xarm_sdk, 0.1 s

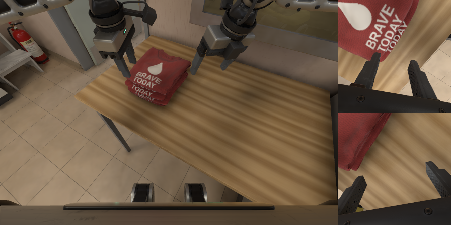R 461 -122 898, 16 18 -97, 33 -94 -12, 97. L 453 116 909, 10 -6 -99, -97 19 -11, 46. Base. Head 0 56. Camera 111 0 1174, 56 0 -83, 0 -100 0
right.set_servo_cartesian([460.5, -122.4, 898.3, -173.2, -12.2, 18.0])
right.set_gripper_position(750)
left.set_servo_cartesian([452.8, 116.4, 909.5, -173.5, -2.1, -101.5])
left.set_gripper_position(355)
base.move(0.0, 0.0, 0.0)
head.move(0.0, 56.1)

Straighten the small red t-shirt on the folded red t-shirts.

right.set_servo_cartesian([455.8, -117.1, 903.1, -174.5, -11.2, 22.8])
right.set_gripper_position(780)
left.set_servo_cartesian([457.7, 112.2, 910.4, -173.2, -1.5, -106.4])
left.set_gripper_position(317)
head.move(-0.2, 56.0)
